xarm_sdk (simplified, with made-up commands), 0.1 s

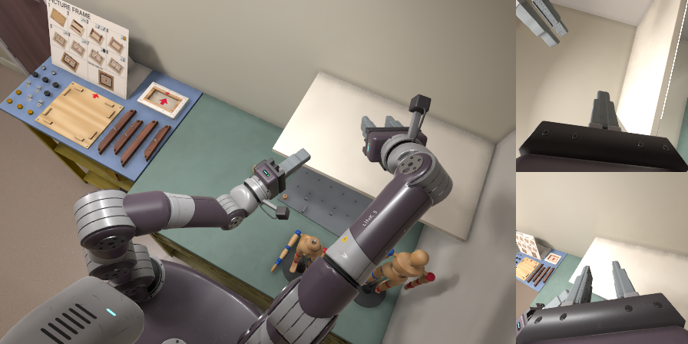R 535 -187 662, 71 41 -57, 50 -86 0, 38. L 472 -68 522, 92 -40 7, 4 -8 -100, 0. Base. Camera 55 -173 1284, 39 21 -90, 49 -87 0
right.set_servo_cartesian([534.7, -187.1, 662.0, 179.8, -55.0, 30.3])
right.set_gripper_position(342)
left.set_servo_cartesian([471.9, -68.2, 522.2, -86.0, -3.3, -113.6])
left.set_gripper_position(0)
base.move(0.0, 0.0, 0.0)

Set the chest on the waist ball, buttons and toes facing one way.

right.set_servo_cartesian([534.5, -187.1, 662.1, 179.7, -55.0, 30.3])
left.set_servo_cartesian([467.4, -62.4, 498.7, -88.2, 6.7, -115.2])
left.set_gripper_position(2)
